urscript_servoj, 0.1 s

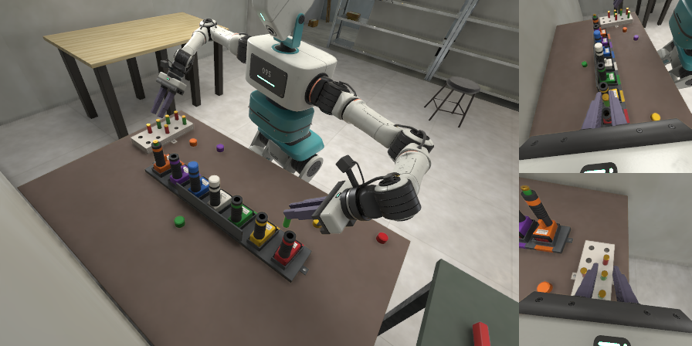R joints 96 92 -105 133 -121 47 38, 463 -333 108, 65 16 -75, 23 -97 0, 35. L joints 107 82 -93 70 -49 99 -80, 433 457 239, 15 -65 -74, -97 -23 0, 16. Torso joints 299. Base. Camera 779 674 747, -50 -51 -70, -77 63 9
servoj([1.6766, 1.6135, -1.8407, 2.3142, -2.1092, 0.8285, 0.6597]) # right
rq_move(184) # right
servoj([1.8698, 1.4248, -1.6299, 1.2204, -0.8638, 1.7346, -1.3956]) # left
rq_move(222) # left
set_torso([0.299])
set_base([0.000, 0.000, 0.0000])

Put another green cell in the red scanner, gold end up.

servoj([1.6772, 1.6135, -1.8400, 2.3141, -2.1078, 0.8296, 0.6590]) # right
servoj([1.9194, 1.4055, -1.7099, 1.1311, -0.8643, 1.7543, -1.4643]) # left
rq_move(254) # left
